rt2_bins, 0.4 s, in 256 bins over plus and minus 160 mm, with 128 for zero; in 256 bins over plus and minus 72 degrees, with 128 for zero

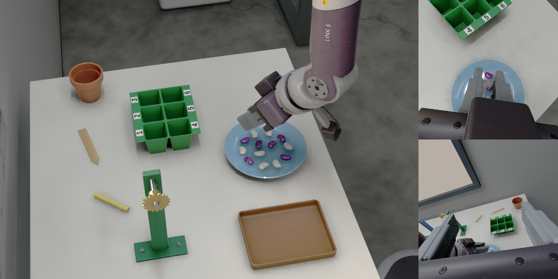R 448 13 412, 61 74 -29, 73 -67 -16, 94. L 448 202 86, 62 -6 -78, -9 -100 0, 18. Camera 17 929 926, 40 -56 -73, -82 -57 -2

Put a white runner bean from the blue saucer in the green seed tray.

0 128 128 128 128 128 128 0 187 143 133 128 125 134 212
